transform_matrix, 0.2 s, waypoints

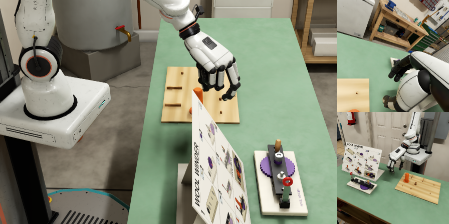R 567 159 152, 2 1 -100, 96 -28 2, 54, tips 21 29 176, 33 104 178, 9 104 178, -14 57 94, -31 55 84. Base. Camera 879 -1083 981, -29 76 -58, 94 34 -2
matrix: 0.281 0.959 0.024 0.567 0.960 -0.282 0.007 0.159 0.014 0.021 -1.000 0.152; gripper: 0.054; thumb: 0.021 0.029 0.176; index: 0.033 0.104 0.178; middle: 0.009 0.104 0.178; ring: -0.014 0.057 0.094; little: -0.031 0.055 0.084
base: 0.000 0.000 0.000

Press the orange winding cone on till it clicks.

matrix: 0.315 0.949 -0.002 0.520 0.949 -0.315 0.005 0.190 0.004 -0.004 -1.000 0.147; index: 0.033 0.103 0.178; middle: 0.009 0.103 0.178; little: -0.030 0.055 0.084
